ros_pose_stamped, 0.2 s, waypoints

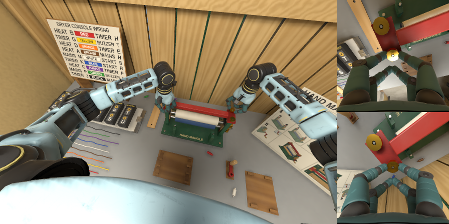R 567 -225 1017, -1 1 -100, 56 83 0, 18, tips 19 -17 129, 19 17 130, -19 4 130, -19 -5 130. L 478 122 1017, -1 0 -100, -34 -94 0, 18, tips 19 17 129, 19 -17 130, -19 -6 130, -19 3 130. Base. Camera 121 16 1550, 53 13 -84, 24 -97 0
right_pose: {position: {x: 0.5672, y: -0.2246, z: 1.0170}, orientation: {x: -0.291, y: -0.957, z: -0.002, w: 0.003}}
right_gripper: {position: 0.0178}
right_thumb: {thumb_x: 0.0186, thumb_y: -0.0168, thumb_z: 0.1294}
right_index: {index_x: 0.0186, index_y: 0.0172, index_z: 0.1302}
right_middle: {middle_x: -0.0186, middle_y: 0.0037, middle_z: 0.1302}
right_ring: {ring_x: -0.0186, ring_y: -0.0052, ring_z: 0.1297}
left_pose: {position: {x: 0.4778, y: 0.1219, z: 1.0166}, orientation: {x: -0.985, y: 0.171, z: 0.004, w: 0.001}}
left_gripper: {position: 0.0178}
left_thumb: {thumb_x: 0.0191, thumb_y: 0.0166, thumb_z: 0.1293}
left_index: {index_x: 0.0186, index_y: -0.0174, index_z: 0.1299}
left_middle: {middle_x: -0.0186, middle_y: -0.0058, middle_z: 0.1299}
left_ring: {ring_x: -0.0186, ring_y: 0.0031, ring_z: 0.1302}
base: {forward: 0.0000, left: 0.0000, turn_left: 0.000}

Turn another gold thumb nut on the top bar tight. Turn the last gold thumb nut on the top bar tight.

right_pose: {position: {x: 0.5665, y: -0.2255, z: 1.0183}, orientation: {x: -0.324, y: -0.946, z: 0.002, w: 0.002}}
right_gripper: {position: 0.0029}
right_thumb: {thumb_x: 0.0191, thumb_y: 0.0153, thumb_z: 0.1104}
right_index: {index_x: 0.0186, index_y: -0.0280, index_z: 0.0943}
right_middle: {middle_x: -0.0186, middle_y: -0.0384, middle_z: 0.0877}
right_ring: {ring_x: -0.0186, ring_y: 0.0358, ring_z: 0.0894}
left_pose: {position: {x: 0.4792, y: 0.1246, z: 1.0182}, orientation: {x: -0.972, y: 0.235, z: 0.002, w: -0.003}}
left_gripper: {position: 0.0030}
left_thumb: {thumb_x: 0.0181, thumb_y: -0.0145, thumb_z: 0.1113}
left_index: {index_x: 0.0196, index_y: 0.0276, index_z: 0.0940}
left_middle: {middle_x: -0.0186, middle_y: 0.0366, middle_z: 0.0893}
left_ring: {ring_x: -0.0186, ring_y: -0.0397, ring_z: 0.0866}
base: {forward: -0.0001, left: 0.0000, turn_left: 0.000}
